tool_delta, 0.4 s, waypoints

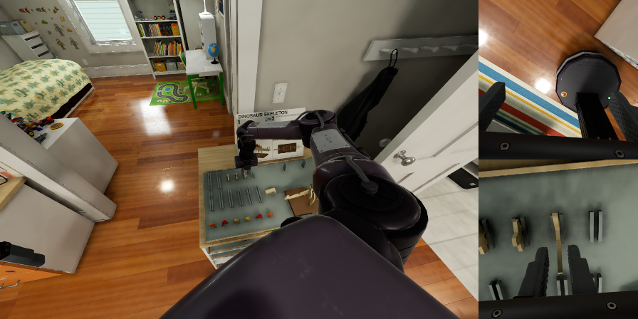R 35 701 530, 0 100 0, 98 0 18, 20. L -446 368 23, 0 100 0, 77 0 64, 110. Base. Head -40 48. Camera 1588, 0 75 67, 100 0 0

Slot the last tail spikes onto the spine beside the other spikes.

R500500521500501500500 L500500500500500500500 B500500500 E500500
